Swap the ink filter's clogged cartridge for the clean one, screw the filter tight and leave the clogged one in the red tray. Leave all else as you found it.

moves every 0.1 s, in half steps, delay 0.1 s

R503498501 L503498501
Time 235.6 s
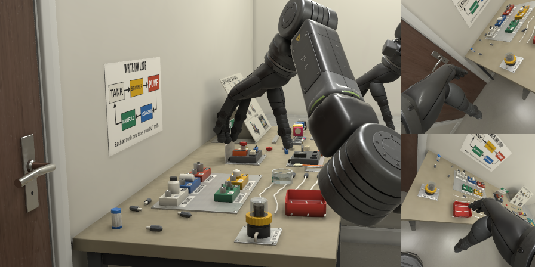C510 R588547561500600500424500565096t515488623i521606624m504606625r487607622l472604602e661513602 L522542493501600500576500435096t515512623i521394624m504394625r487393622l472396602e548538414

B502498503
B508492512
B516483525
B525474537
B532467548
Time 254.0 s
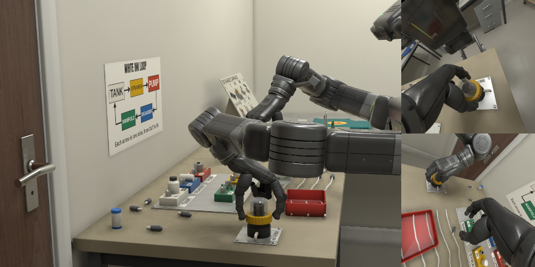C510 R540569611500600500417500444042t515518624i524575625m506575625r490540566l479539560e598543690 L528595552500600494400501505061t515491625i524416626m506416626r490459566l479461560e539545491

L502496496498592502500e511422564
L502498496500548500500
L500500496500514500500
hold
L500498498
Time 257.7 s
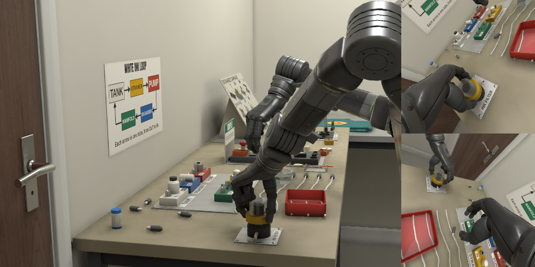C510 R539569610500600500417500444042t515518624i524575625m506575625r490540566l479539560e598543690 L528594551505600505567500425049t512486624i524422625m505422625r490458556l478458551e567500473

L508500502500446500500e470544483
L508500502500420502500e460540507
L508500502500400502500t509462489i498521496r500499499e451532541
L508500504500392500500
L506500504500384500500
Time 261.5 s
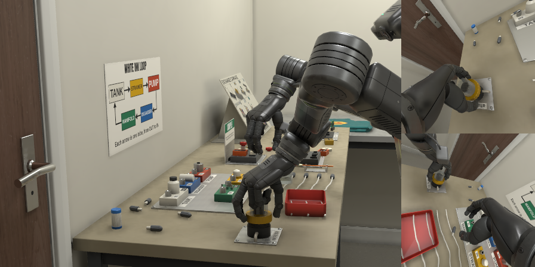C510 R540569611500600499417500444042t515518624i524575625m506575625r490540566l479539560e598543690 L529594552499600507598499518061t515491625i524415626m506415626r490459564l478460556e554511482

L498498496502604500500r500500502l501500502e536530403
L498498498502590500500
L500498498502578500500
L500498500500572500500
L498498500500568500500e501530476
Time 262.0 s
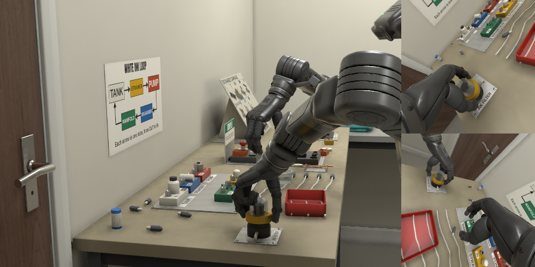C510 R540569610500600500417500444042t515518624i524575625m506575625r490540566l479539560e598543690 L529594551505600505577499437061t515491625i524415626m506415626r490459566l479461559e561518461

L498498500502568500500e489560476
L500498500502566502500e481584476
L500498498500574502500e472604485
L502498498500584500500e464606507
L502500498500594500500e459588529
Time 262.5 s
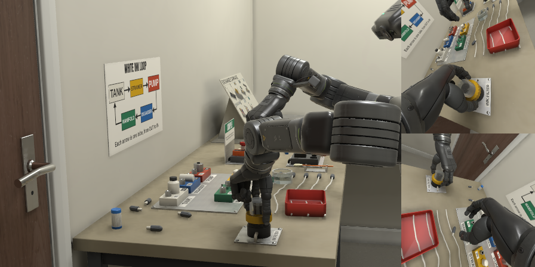C510 R540569610500600500417500444042t515518624i524575625m506575625r490540566l479539560e598542690 L528594551506600502528500404061t515491625i524415626m506415626r490459566l479461559e558534455

L502498502500604500500
L504498502500614500500
L502498502500616500500
L502498502500616502500e454508597
L502498500500616502500e460488603
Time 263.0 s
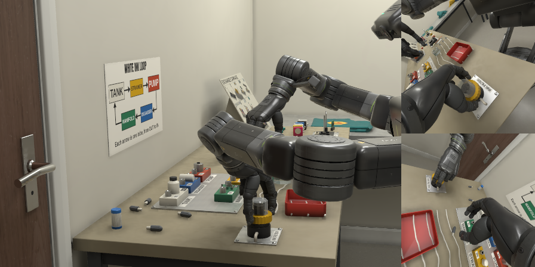C510 R540569610500600500417500444042t515518624i524575625m506575625r490540566l479539560e598542690 L528594551506600496440500420061t515491625i524415626m506415626r490459566l479461559e546549470

L504498500500618502500
L504498500498616502500e476478599
L504500500498618502500e488448594
L502496498498618502500e500414588
L500496496498602502500e509420568
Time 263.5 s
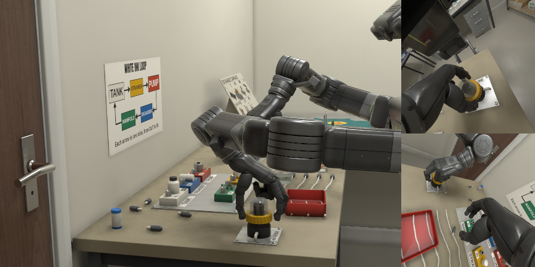C510 R539569611500600500417500444042t515518624i524575625m506575625r490540566l479539560e598543690 L529594552499600494402501519061t515491625i524415626m506415626r490459566l479461559e539544494

L500498496498562502500
L500498496
hold
L500498496500500500500
L502498498
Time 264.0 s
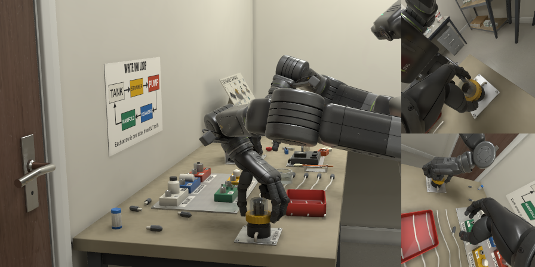C510 R539569610500600500417500444042t515518624i524575625m506575625r490540566l479539560e598542690 L528594551497600494416500554061t515491625i524415626m506415626r490459566l479461559e540534502

Li500499500m500501500
L502498498500496500500t500496500i500503500m500505500
L502498498500490500500m500505500
L500498498500484500500t500496500m500505500
L502498498500484500500t500501500i500504500m500505500
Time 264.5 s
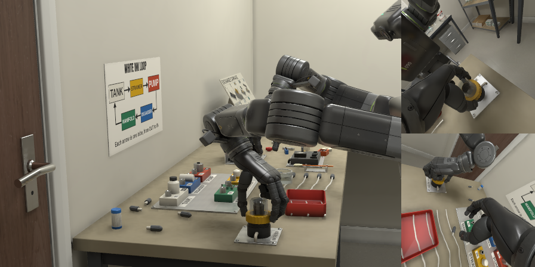C510 R540569611500600499417500444042t515518624i524575625m506575625r490540566l479539560e598542690 L529594552497600494414500552056t515489625i524417626m506419626r490459566l479461559e540534502

L502498498500484500500i500504500m500501500
L502498498500480502500t501501500i500505500
L500498498500452502500i500506500e503500476
L500498498502416500500t501490499i499505499m500506498r500500499e505500452
L498498498502392500500t502476497i498511498m500512497r500500497l500500498
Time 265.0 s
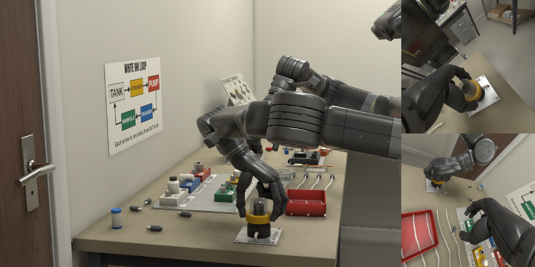C510 R540569611500600499417500444042t515518624i524575625m506575625r490540566l479539560e598542690 L529594552498600493405500531055t514491624i525422626m506421626r490459566l479461559e540535499

L500498498502384500500t503464492i497518496m499518495e516496416
L500498498500382500500t504463491i498519496m499519495r500500497l501500497
L500496496500382500500t504462490i498521495m500520494r500500497e534488401
L502496496502384500500r500500497l501499498e542482403
L502498496502382502500r500500497l500500498
